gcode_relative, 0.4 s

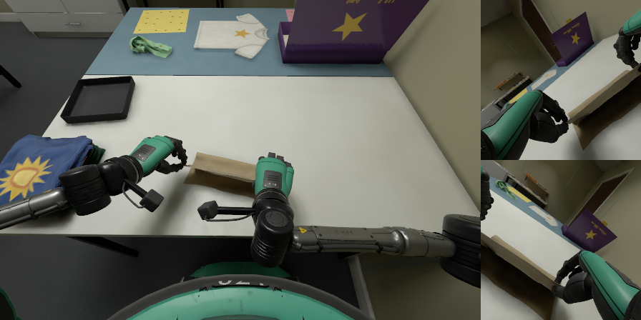R 353 -54 852, 36 -4 -93, 92 -18 36, 13, tips 16 33 126, 20 45 119, 4 77 126, -13 76 122, -27 78 109. L 396 154 854, 28 -21 -94, -88 34 -34, 2, tips 16 -40 124, 21 -52 123, 4 -62 125, -13 -63 122, -27 -65 109. Base. Head 0 51. Camera 121 0 1297, 54 0 -84, 0 -100 0

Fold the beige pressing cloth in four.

T1 G91 G1 X-9.8 Y2.3 Z-17.6 A-0.9 B-2.9 C0.0 S0.0
T2 G91 G1 X-9.5 Y3.2 Z-21.2 A-0.8 B-2.5 C0.0 S0.0
